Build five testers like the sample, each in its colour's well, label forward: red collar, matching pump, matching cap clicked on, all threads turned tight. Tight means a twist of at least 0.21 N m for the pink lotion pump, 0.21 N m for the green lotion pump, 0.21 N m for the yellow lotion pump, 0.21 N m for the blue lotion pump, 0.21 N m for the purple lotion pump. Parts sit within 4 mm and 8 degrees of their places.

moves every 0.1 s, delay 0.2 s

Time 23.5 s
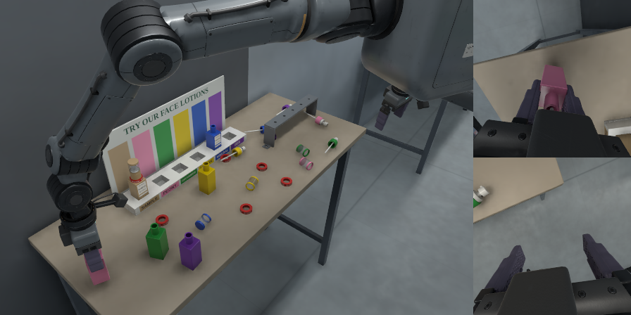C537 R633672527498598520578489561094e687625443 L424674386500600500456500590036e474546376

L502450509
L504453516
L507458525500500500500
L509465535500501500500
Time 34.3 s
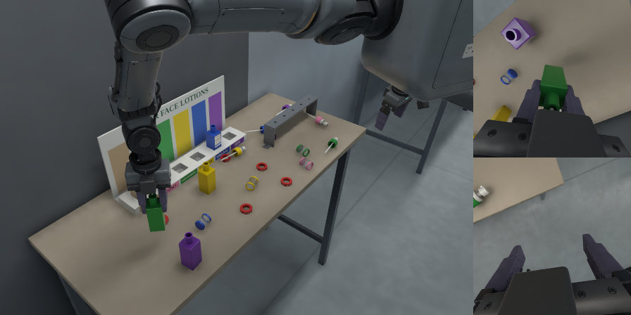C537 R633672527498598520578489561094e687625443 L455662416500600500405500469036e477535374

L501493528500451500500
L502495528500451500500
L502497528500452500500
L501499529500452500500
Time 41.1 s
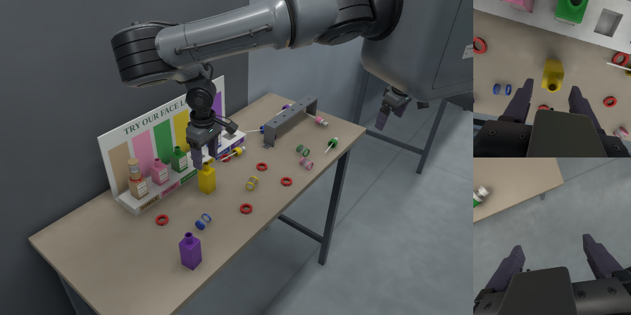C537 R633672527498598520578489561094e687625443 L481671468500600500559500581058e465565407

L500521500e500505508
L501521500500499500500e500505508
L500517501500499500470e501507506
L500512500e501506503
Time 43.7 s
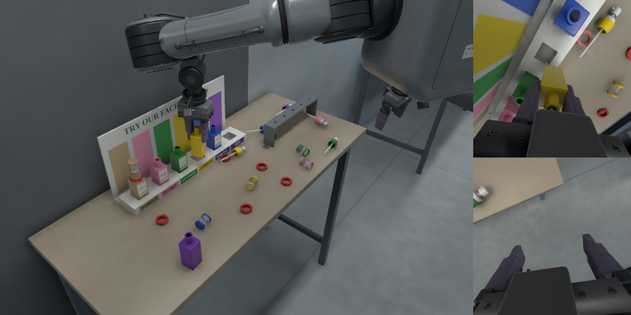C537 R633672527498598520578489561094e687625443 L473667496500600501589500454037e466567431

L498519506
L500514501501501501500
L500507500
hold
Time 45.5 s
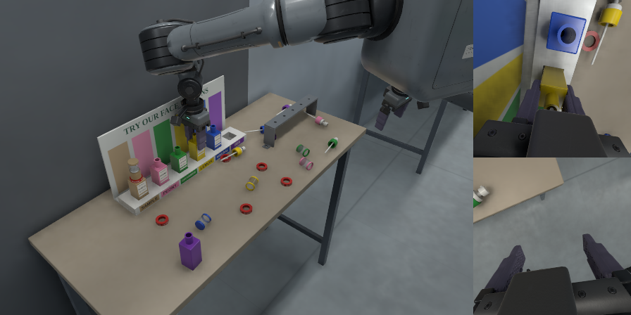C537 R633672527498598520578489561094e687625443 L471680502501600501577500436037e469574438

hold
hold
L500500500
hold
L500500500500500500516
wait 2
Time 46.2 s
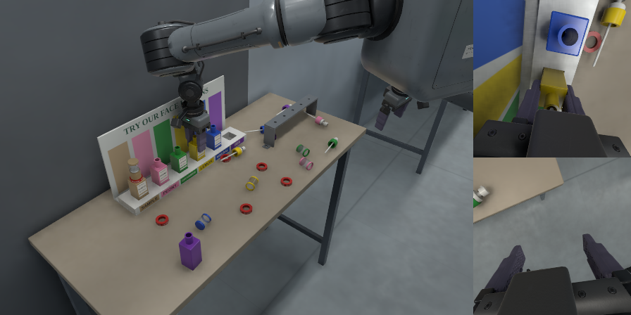C537 R633672527498598520578489561094e687625443 L471682502501600501577500436037e469574438

hold
hold
hold
hold
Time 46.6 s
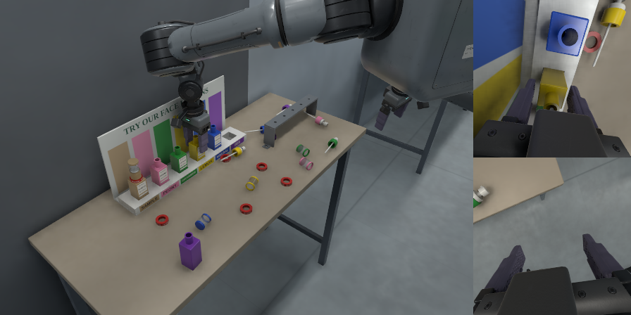C537 R633672527498598520578489561094e687625443 L471682502501600501577500436053e469574438

hold
L500493500
L500484500500500500505
L499470499
L499461495500501500500
L500471477500506500500
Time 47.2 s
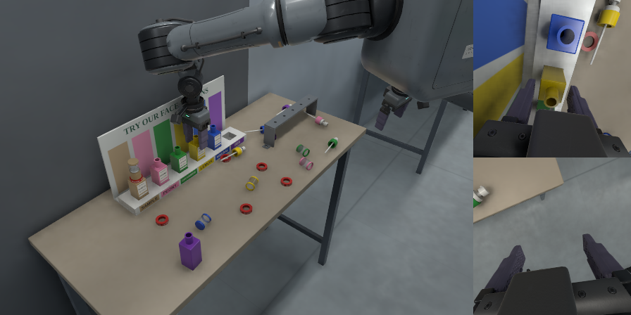C537 R633672527498598520578489561094e687625443 L471674502501600501577500436053e468571436

L502488458499513500500
L503498449499524500500
L503500453500534500500
L502500458500540500500
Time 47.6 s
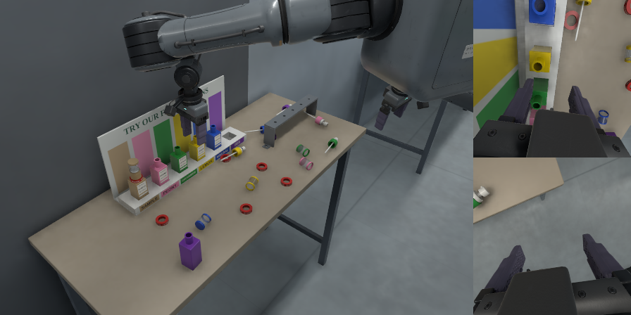C537 R633672527498598520578489561094e687625443 L472666487500600501562500422058e464565421

L502501459500542500500
L502501459500542500500
L502500460500542500500
L502500460500543500500
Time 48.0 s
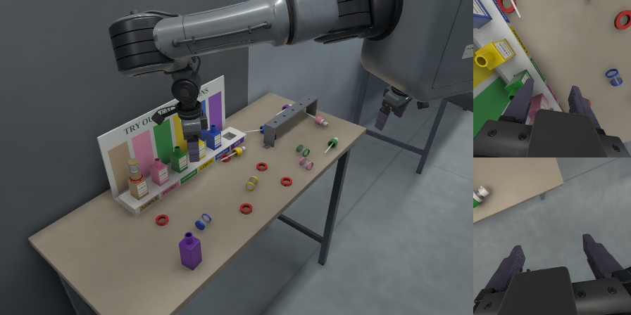C537 R633672527498598520578489561094e687625443 L473666468500600501505501400058e464559405

L503500460500543500500
L503500460500543500500
L502500460500543500500
L501500460500542500500
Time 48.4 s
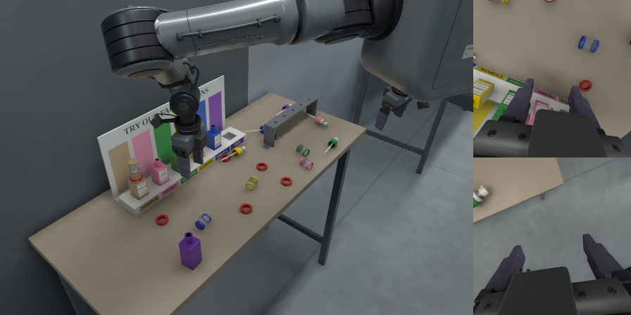C537 R633672527498598520578489561094e687625443 L474666450500600500443501418058e467552391

L502500459500542500500e512483471
L502500459500543500500e514484471
L502500460500543500500
L502500460500543500500
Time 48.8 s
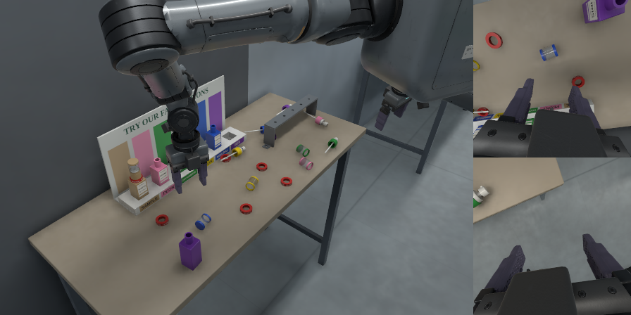C537 R633672527498598520578489561094e687625443 L474666432500600500405500469058e473545379

L502500459500543500500
L502500458500540500500
L502501457500535500500e515482484
L502503461500526500500
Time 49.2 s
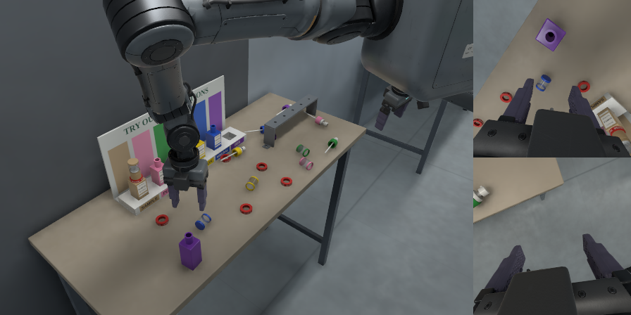C537 R633672527498598520578489561094e687625443 L475666414500600500405500531058e479536370

L502506468500515500500
L501508481500507500500
L500509492
L501506498
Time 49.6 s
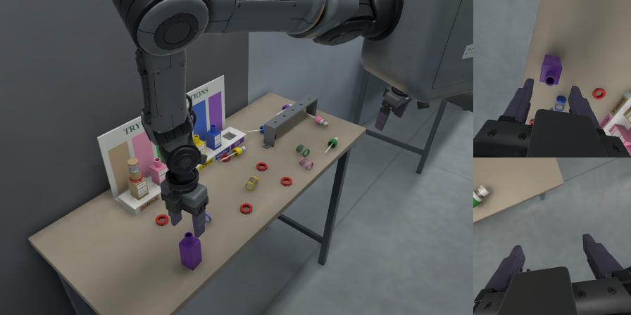C537 R633672527498598520578489561094e687625443 L476669401500600500416500555058e482532367

L500502500
hold
hold
L500505500
L500511500
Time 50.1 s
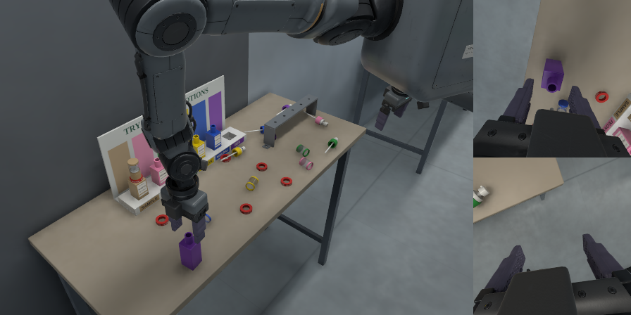C537 R633672527498598520578489561094e687625443 L476670400500600500417500555058e481533368

L500517500500499500500
L500521501500498500500
L500521501
L501518500500500500471
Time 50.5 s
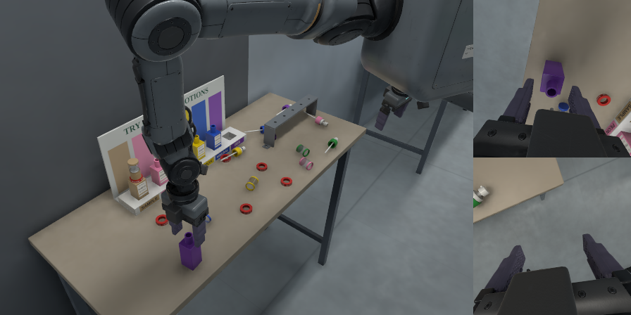C537 R633672527498598520578489561094e687625443 L476676400500600500416500554058e478538372

L501512500
L500507500
hold
L500501500
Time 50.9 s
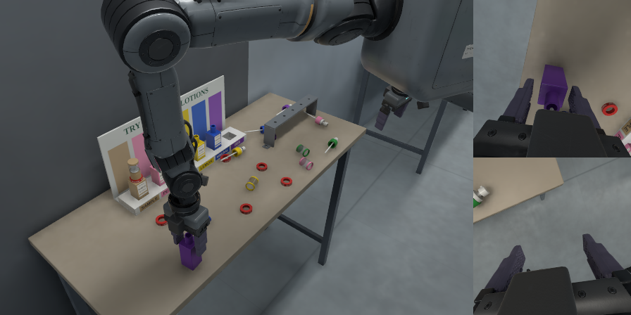C537 R633672527498598520578489561094e687625443 L476683400500600500416500554048e475542375

hold
L500501500500500500490
L500501500500500500490
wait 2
L500493500
L500484500e510489486
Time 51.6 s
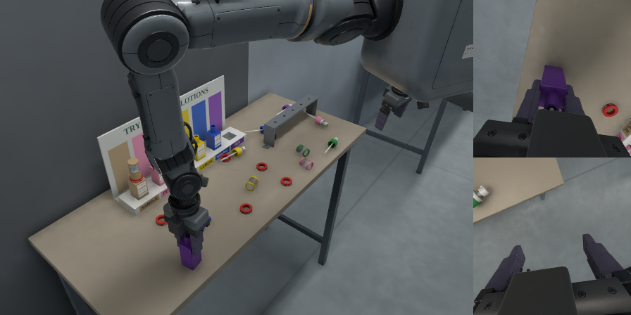C537 R633672527498598520578489561094e687625443 L476683400500600500416500554036e475542375

L500469501500497500500e517480479
L500457504500493500500
L501454511500482500500
L503458520500470499500
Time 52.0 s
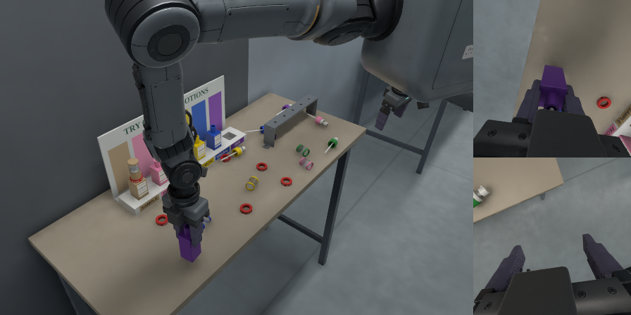C537 R633672527498598520578489561094e687625443 L476671401500600500413500549036e482533367

L505467528500461499500e510494489
L505476531500456500500e501506498
L505485533500454500500e493511505
L505491535500453500500e487515511
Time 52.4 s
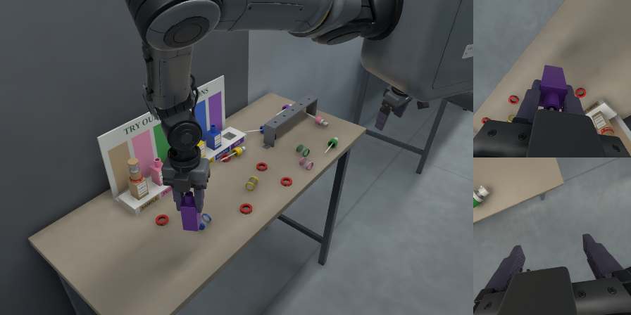C537 R633672527498598520578489561094e687625443 L478656412500600500400500496036e486530363

L506495536500453500500e484517514
L506497536500454500500e482519519
L505499536500454500500e481521523
L505500536500453500500
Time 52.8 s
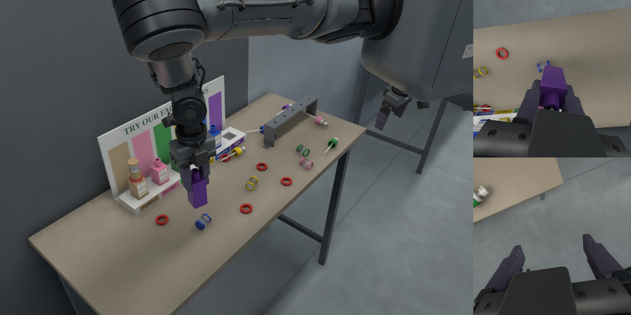C537 R633672527498598520578489561094e687625443 L480653427500600500426500432036e480537369

L505500536500453500500
L505500535500453500500
L506500536500453500500
L506499536500453500500
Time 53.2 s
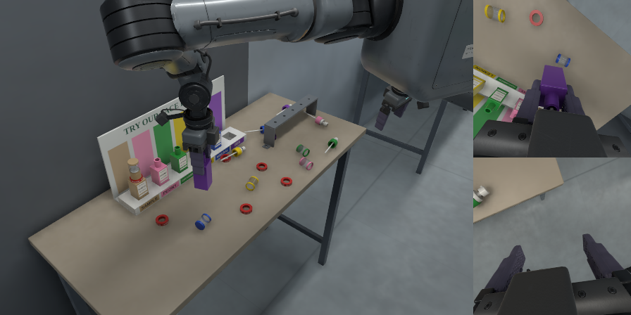C537 R633672527498598520578489561094e687625443 L483653443500600500488500401036e472545381

L505499536500453500500
L505500536500453500500
L506500536500454500500
L506500535500454500500
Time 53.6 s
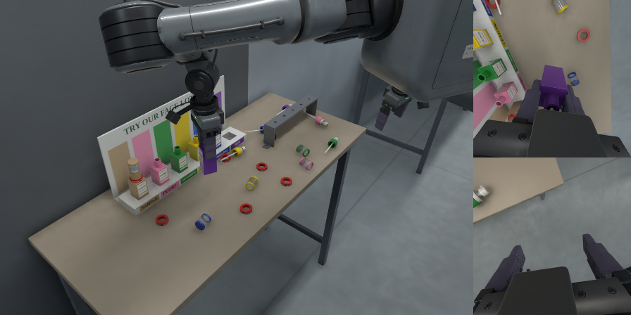C537 R633672527498598520578489561094e687625443 L485653459500600500556500417036e466553395

L506500535500453500500e494510536
L505500536500453500500
L505499536500453501500
L506500535500454500500
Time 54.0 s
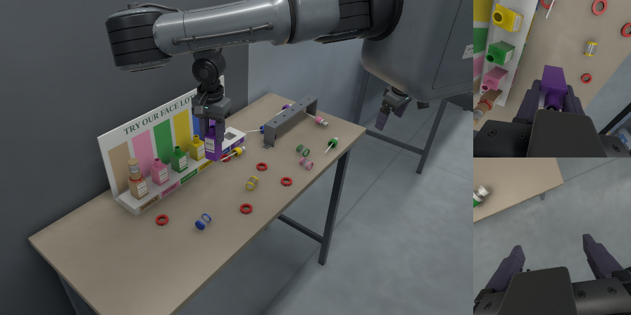C537 R633672527498598520578489561094e687625443 L488653475500600500596500473036e464558411

L506500536500454500500e501507536
L506500537500454500500e502498540
L506499542501456500500e504495542
L507499545501461500500e507496544
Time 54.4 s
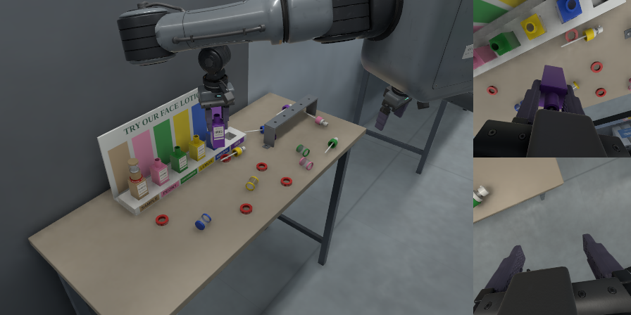C537 R633672527498598520578489561094e687625443 L490653491500600499591501542036e464561428

L508500549500472500500e511499548
R500500500 L508500553500484501500e516502551
L508503554501493501500e519504548
L508509552
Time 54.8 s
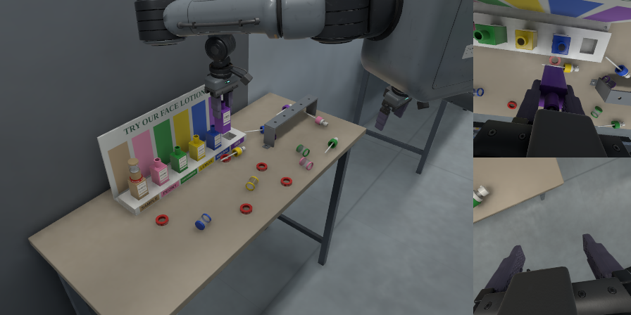C537 R633672527498598520578489561094e687625443 L494653512499600499565501576036e469561449

L507523541
L505535530500500500500
L503538516
L501534506
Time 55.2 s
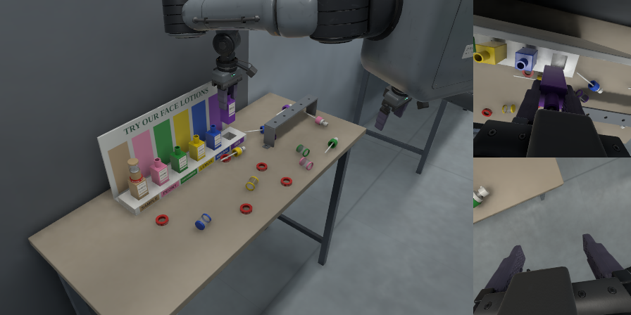C537 R633672527498598520578489561094e687625443 L497662531499600500563501577036e479566466

L499526500
L499516499
hold
L500501500
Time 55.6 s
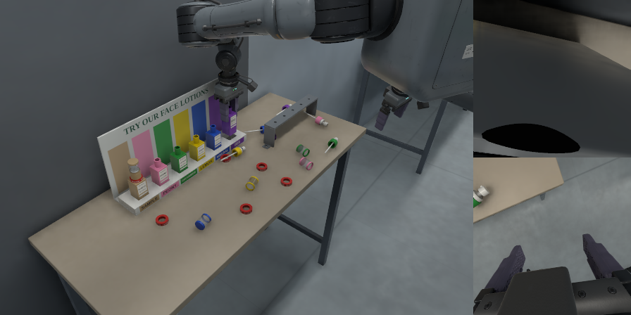C537 R633672527498598520578489561094e687625443 L497674533499600500563501577036e483572469

L500500500
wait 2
L500501500
L500503499
L500505499
L500507500
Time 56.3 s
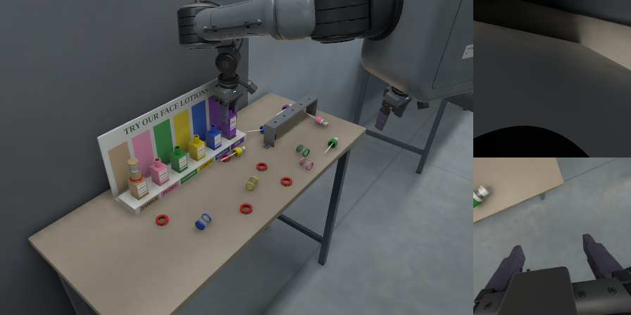C537 R633672527498598520578489561094e687625443 L497674533499600500563501577036e483573469

L500509501
L500511500
L500510499
L500508500
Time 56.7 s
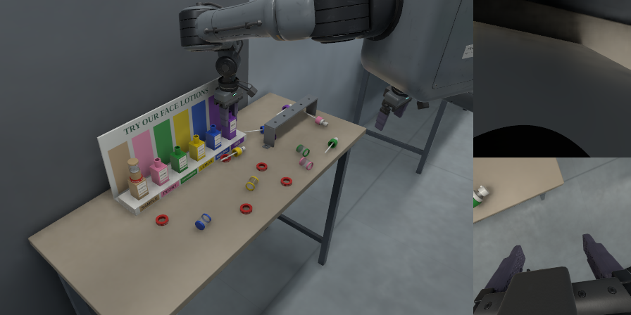C537 R633672527498598520578489561094e687625443 L497678533499600500563501577036e485575469

L500505500
L500503500
hold
hold
